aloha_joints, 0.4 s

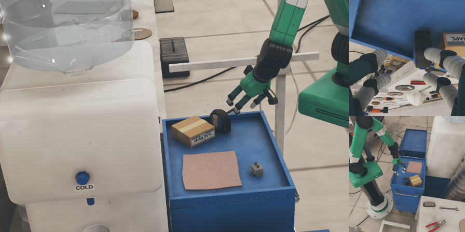R joints -77 23 131 -57 40 48, 273 316 108, 53 -11 -84, 19 98 0, 45, tips 18 -31 146, 18 29 146, -18 30 146, -18 -30 146. Torso joints 839. Camera -661 1620 970, 60 -64 -49, -75 -66 -6
[-1.342, 0.404, 2.288, -0.997, 0.700, 0.830, 0.35, 0.018, -0.031, 0.146, 0.018, 0.029, 0.146, -0.018, 0.030, 0.146, -0.018, -0.030, 0.146, 0.839]

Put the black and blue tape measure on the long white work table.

[-1.348, 0.405, 2.165, -0.881, 0.772, 0.683, 0.39, 0.018, -0.033, 0.147, 0.018, 0.033, 0.147, -0.018, 0.032, 0.147, -0.018, -0.033, 0.147, 0.839]
